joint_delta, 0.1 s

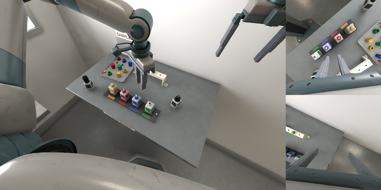R joints 120 42 -103 101 -68 93 -124, 584 -242 268, 0 0 -100, 0 -100 0, 128. L joints 116 30 -114 124 103 -69 -139, 475 115 122, 0 0 -100, 72 69 0, 34. Torso joints 672. Base. Camera 126 17 537, 56 14 -81, 25 -97 0

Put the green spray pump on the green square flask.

R501500500500501501500500 L511468474415529512782500 B500500500
